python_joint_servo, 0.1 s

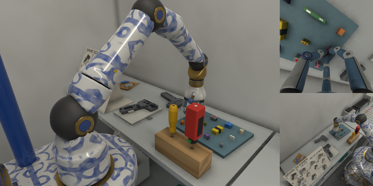R joints -3 44 -1 88 2 48 -85, 585 20 834, 0 1 -100, 9 100 1, 11, tips 0 -7 146, 14 9 147, -14 9 147. Torso joints 498. Base. Camera -70 -424 1303, 57 71 -42, 77 -64 -5
arm.servo_j([-0.046, 0.769, -0.024, 1.534, 0.042, 0.840, -1.483])
arm.gripper.move(0.011)
arm.move_thumb(0.000, -0.007, 0.146)
arm.move_index(0.014, 0.009, 0.147)
arm.move_middle(-0.014, 0.009, 0.147)
torso.move(0.498)
base.move(0.000, 0.000, 0.000)

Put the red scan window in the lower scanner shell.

arm.gripper.move(0.000)
arm.move_thumb(0.000, -0.001, 0.144)
arm.move_index(0.011, 0.007, 0.146)
arm.move_middle(-0.012, 0.007, 0.147)
